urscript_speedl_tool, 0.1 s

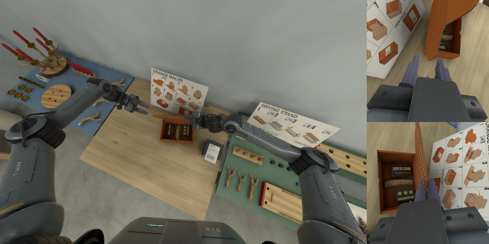R 22 673 292, -61 66 44, 7 -52 85, 7. L -235 696 355, 68 73 -7, -9 -1 -100, 37. Base. Camera 921, 0 93 36, 100 0 0

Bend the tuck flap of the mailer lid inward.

speedl(in_tool([0.001, -0.032, -0.005, -0.78, -0.04, -0.60]), a=5) # right
rq_move(255) # right
speedl(in_tool([0.000, 0.000, 0.000, 0.00, 0.00, 0.00]), a=5) # left
rq_move(155) # left
set_base([0.000, 0.000, 0.00])
